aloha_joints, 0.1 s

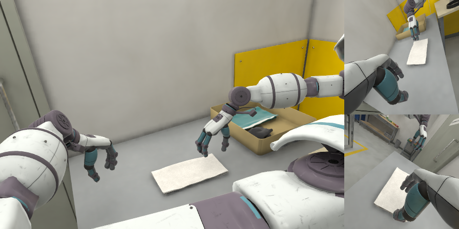R joints 108 39 -88 103 100 -49 -31, 675 26 84, 0 8 -100, 6 99 8, 72, tips 21 12 153, 30 104 155, 6 104 154. L joints 110 83 -80 100 114 -62 -45, 652 487 180, 1 0 -100, -58 82 -1, 46, tips 21 -25 153, 29 -91 154, 6 -91 154. Torso joints 406. Base. Camera -85 524 704, 83 -35 -44, -42 -90 -8
[1.919, 1.457, -1.396, 1.740, 1.995, -1.084, -0.788, 0.38, 0.021, -0.025, 0.153, 0.029, -0.091, 0.154, 0.006, -0.091, 0.154, 1.881, 0.687, -1.534, 1.796, 1.750, -0.863, -0.538, 0.60, 0.021, 0.012, 0.153, 0.030, 0.104, 0.155, 0.006, 0.104, 0.154, 0.406, 0.000, 0.000, 0.000]

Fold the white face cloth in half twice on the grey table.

[1.919, 1.457, -1.397, 1.740, 1.995, -1.083, -0.788, 0.38, 0.021, -0.025, 0.153, 0.029, -0.091, 0.154, 0.006, -0.091, 0.154, 1.856, 0.678, -1.560, 1.784, 1.730, -0.827, -0.552, 0.61, 0.021, 0.012, 0.153, 0.030, 0.104, 0.155, 0.006, 0.105, 0.154, 0.406, 0.000, 0.000, 0.000]
